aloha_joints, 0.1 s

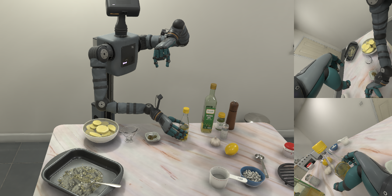R joints 17 16 -43 88 -44 -42 152, 570 -55 70, 75 59 -31, 62 -79 0, 79, tips 15 0 124, 21 93 125, 4 94 125, -12 94 122, -28 93 108. L joints 101 17 -64 84 109 -73 -38, 422 -91 396, 27 -20 -94, 26 96 -13, 34, tips 15 -13 125, 15 -80 126, 6 -44 74, -10 -40 66, -21 -39 59. Torso joints 841. Camera 1194 -1231 889, -54 72 -45, 78 62 6
[1.769, 0.300, -1.115, 1.462, 1.910, -1.280, -0.660, 0.35, 0.015, -0.013, 0.125, 0.015, -0.080, 0.126, 0.006, -0.044, 0.074, -0.010, -0.040, 0.066, -0.021, -0.039, 0.059, 0.303, 0.287, -0.747, 1.542, -0.772, -0.741, 2.651, 0.82, 0.015, 0.000, 0.124, 0.021, 0.093, 0.125, 0.004, 0.094, 0.125, -0.012, 0.094, 0.122, -0.028, 0.093, 0.108, 0.841]

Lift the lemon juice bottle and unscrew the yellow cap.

[1.768, 0.301, -1.115, 1.463, 1.910, -1.279, -0.660, 0.35, 0.015, -0.013, 0.125, 0.015, -0.081, 0.125, 0.006, -0.044, 0.074, -0.010, -0.040, 0.066, -0.021, -0.039, 0.059, 0.352, 0.226, -0.747, 1.447, -0.792, -0.723, 2.657, 0.72, 0.015, 0.005, 0.125, 0.021, 0.091, 0.126, 0.004, 0.093, 0.125, -0.012, 0.093, 0.122, -0.028, 0.094, 0.107, 0.841]
